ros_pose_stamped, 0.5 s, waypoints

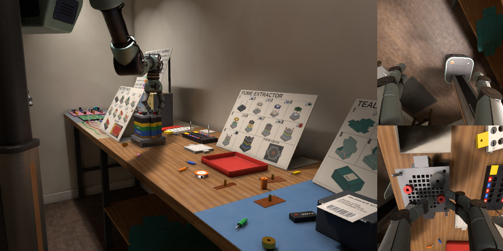R 587 -256 168, 0 0 -100, 63 -77 0, 20, tips 0 -19 145, 12 18 147, -12 19 147. L 367 309 222, 0 0 -100, 0 -100 0, 126, tips 0 75 145, 12 -74 147, -12 -74 147. Base. Camera -797 -615 350, 97 13 -18, 14 -99 0
right_pose: {position: {x: 0.5872, y: -0.2561, z: 0.1679}, orientation: {x: -0.942, y: -0.337, z: 0.000, w: 0.000}}
right_gripper: {position: 0.0203}
right_thumb: {thumb_x: 0.0000, thumb_y: -0.0192, thumb_z: 0.1453}
right_index: {index_x: 0.0115, index_y: 0.0180, index_z: 0.1472}
right_middle: {middle_x: -0.0115, middle_y: 0.0185, middle_z: 0.1471}
left_pose: {position: {x: 0.3671, y: 0.3088, z: 0.2215}, orientation: {x: 1.000, y: 0.000, z: -0.001, w: 0.001}}
left_gripper: {position: 0.1261}
left_thumb: {thumb_x: 0.0000, thumb_y: 0.0751, thumb_z: 0.1454}
left_index: {index_x: 0.0115, index_y: -0.0741, index_z: 0.1465}
left_middle: {middle_x: -0.0115, middle_y: -0.0741, middle_z: 0.1465}
base: {forward: 0.0000, left: 0.0000, turn_left: 0.000}

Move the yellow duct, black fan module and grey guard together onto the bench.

right_pose: {position: {x: 0.5836, y: -0.2445, z: 0.2039}, orientation: {x: -0.942, y: -0.337, z: 0.000, w: 0.000}}
right_gripper: {position: 0.0473}
right_thumb: {thumb_x: 0.0000, thumb_y: -0.0340, thumb_z: 0.1452}
right_index: {index_x: 0.0115, index_y: 0.0327, index_z: 0.1460}
right_middle: {middle_x: -0.0115, middle_y: 0.0328, middle_z: 0.1463}
left_pose: {position: {x: 0.3675, y: 0.3088, z: 0.2213}, orientation: {x: 1.000, y: 0.000, z: -0.001, w: 0.001}}
base: {forward: 0.0000, left: 0.0002, turn_left: 0.000}
